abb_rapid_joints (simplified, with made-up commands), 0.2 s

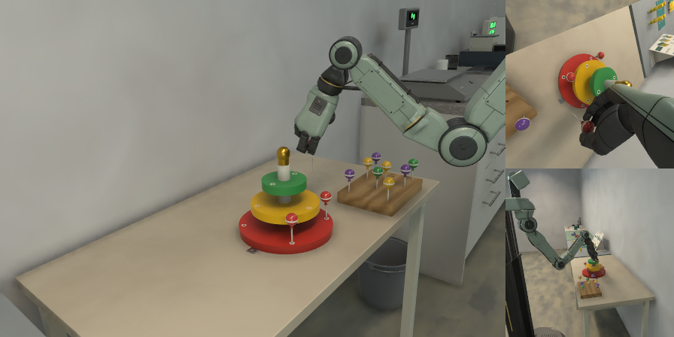R joints -36 25 109 -4 -109 -83, 568 288 207, 58 -38 -72, -12 83 -54, 21, tips 20 36 148, 31 77 149, 8 77 149, -14 52 67. Torso joints 673. Camera -224 1068 547, 76 -55 -35, -60 -80 -6
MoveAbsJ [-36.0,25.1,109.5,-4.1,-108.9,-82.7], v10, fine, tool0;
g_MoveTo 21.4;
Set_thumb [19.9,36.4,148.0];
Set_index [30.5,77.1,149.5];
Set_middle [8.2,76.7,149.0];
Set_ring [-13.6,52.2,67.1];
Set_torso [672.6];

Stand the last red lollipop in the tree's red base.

MoveAbsJ [-39.1,31.4,99.8,-7.5,-105.5,-76.5], v300, fine, tool0;
g_MoveTo 6.6;
Set_thumb [20.8,47.4,145.3];
Set_index [29.4,71.2,147.7];
Set_middle [8.0,71.1,147.0];
Set_ring [-13.6,52.3,67.1];
